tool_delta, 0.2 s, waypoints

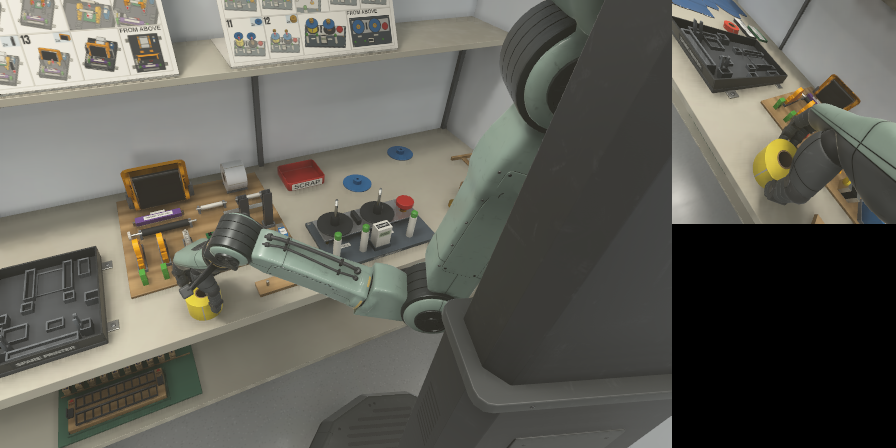R -240 703 549, 0 100 0, -75 0 66, 65, tips 20 13 149, 31 96 150, 8 97 150, -13 49 72. Base. Camera 747, 4 67 75, 100 -6 0

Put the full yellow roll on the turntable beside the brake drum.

R494499491500500500485t500516498i499491499m500492498r500501497 B500500500
